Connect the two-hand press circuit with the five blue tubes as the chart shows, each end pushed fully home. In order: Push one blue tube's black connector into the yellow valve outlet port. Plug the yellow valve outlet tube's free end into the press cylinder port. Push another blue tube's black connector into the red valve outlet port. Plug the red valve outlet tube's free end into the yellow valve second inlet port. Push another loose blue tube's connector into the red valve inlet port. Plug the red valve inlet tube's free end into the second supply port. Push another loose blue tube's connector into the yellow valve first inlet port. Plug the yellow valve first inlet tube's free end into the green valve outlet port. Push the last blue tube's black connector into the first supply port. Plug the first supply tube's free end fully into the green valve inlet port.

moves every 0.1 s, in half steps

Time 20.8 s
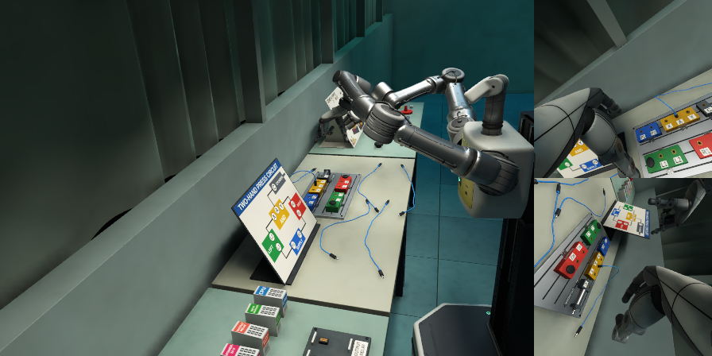C524 R583668762450574544434500425012t516531622i518571623m507547580r489544571e710625779 L554651687500600500598500481073t509510633i517389635m507453580r489456571e584610595

B508443427
B508444430
B508447434
B507453441
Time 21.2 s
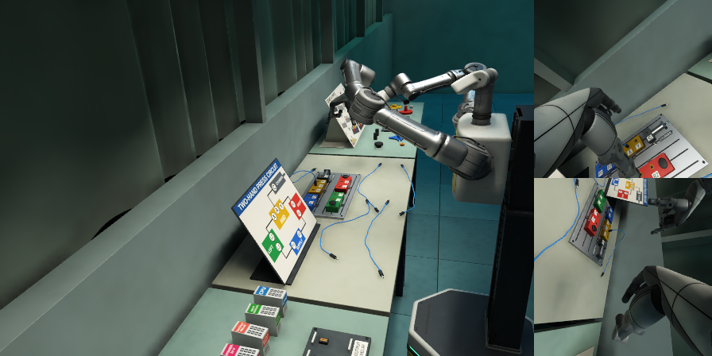C524 R617668809460574554419499441012t516531622i518571623m507547580r489544571e744625799 L572651742500600500592500461073t509510633i517389635m507453580r489456571e582610645

B506462451
B505471462
B504481475
B502491489
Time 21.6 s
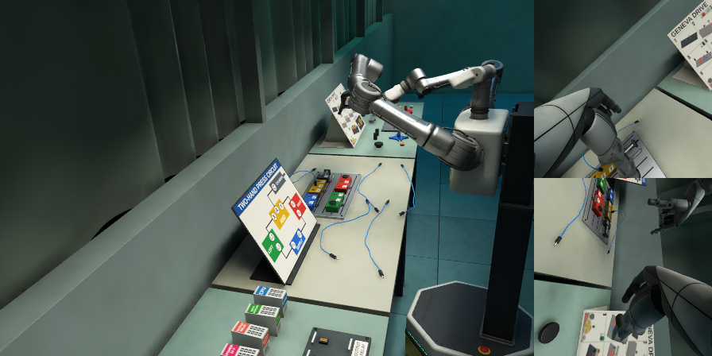C524 R639668831466574558413499450012t516531622i518571623m507547580r489544571e764626806 L587651769500600499587500451073t509510633i517389635m507453580r489456571e585610672

hold
hold
hold
hold
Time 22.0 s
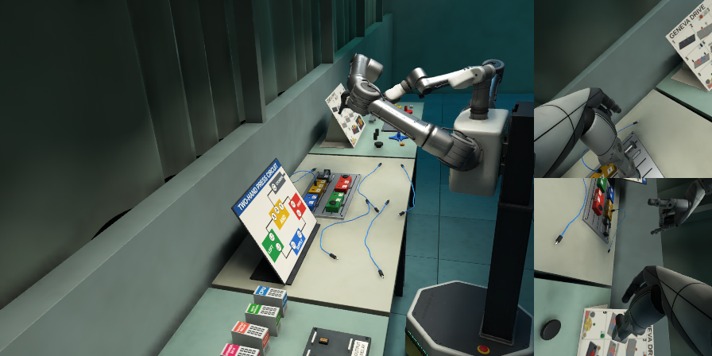C524 R640667831467574558413500451012t516531622i518571623m507547580r489544571e765626806 L587651770500600500586500450073t509510633i517389635m507453580r489456571e585610674

hold
hold
hold
hold
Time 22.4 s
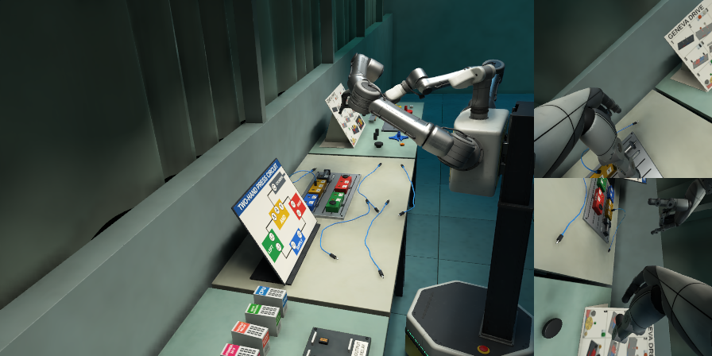C524 R640668832467574558413499451012t516531622i518571623m507547580r489544571e765626806 L588651771500600500586500450073t509510633i517389635m507453580r489456571e585610674

hold
L484514499504502499500t501497501i500502501
L463532502508506496500t501493501i499505501
L440554503511508493500t502490501i500508501
